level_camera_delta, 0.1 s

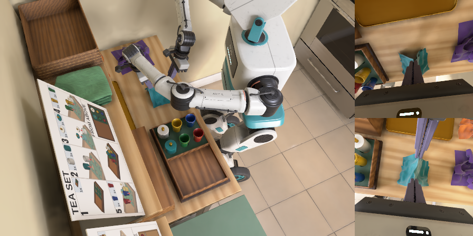R -12 1124 855, -29 95 -12, -39 0 92, 2. L -107 1126 819, 22 97 9, -39 0 92, 3. Base. Camera 1230, 2 87 49, 100 -3 0

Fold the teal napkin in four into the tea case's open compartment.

R496477498500500500498 L498476495500499500497 B500500500
